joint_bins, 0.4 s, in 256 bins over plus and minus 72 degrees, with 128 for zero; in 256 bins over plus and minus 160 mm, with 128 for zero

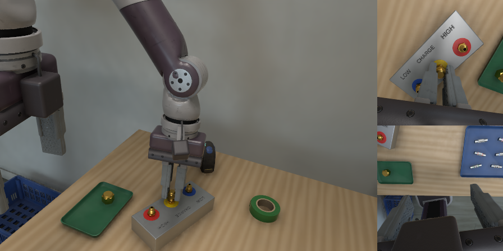R joints -5 24 27 102 0 28 5, 427 -156 225, 0 0 -100, 0 -100 0, 94. L joints -14 75 13 50 11 41 96, 566 32 64, -1 -13 -99, -100 0 1, 14. Torso joints 829. Camera 629 -383 434, -10 88 -47, 98 16 10

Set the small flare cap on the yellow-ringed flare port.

128 128 128 128 128 128 128 255 128 128 128 128 128 128 128 72 128
